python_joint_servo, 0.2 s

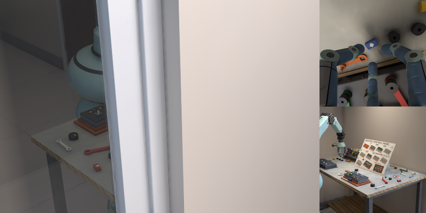R joints -36 47 69 -6 56 0, 487 369 66, 1 1 -100, 77 64 1, 34, tips 0 -25 147, 22 13 146, -21 12 146. Torso joints 251. Base. Camera 1716 -1249 905, -68 58 -44, 66 75 -4
arm.servo_j([-0.627, 0.825, 1.213, -0.109, 0.969, -0.007])
arm.gripper.move(0.034)
arm.move_thumb(0.000, -0.025, 0.147)
arm.move_index(0.022, 0.013, 0.146)
arm.move_middle(-0.021, 0.012, 0.146)
torso.move(0.251)
base.move(0.000, 0.000, 0.000)

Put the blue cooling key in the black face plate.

arm.servo_j([-0.625, 0.844, 1.211, -0.111, 0.953, -0.005])
arm.move_thumb(0.000, -0.026, 0.147)
arm.move_index(0.022, 0.013, 0.147)
arm.move_middle(-0.022, 0.012, 0.146)
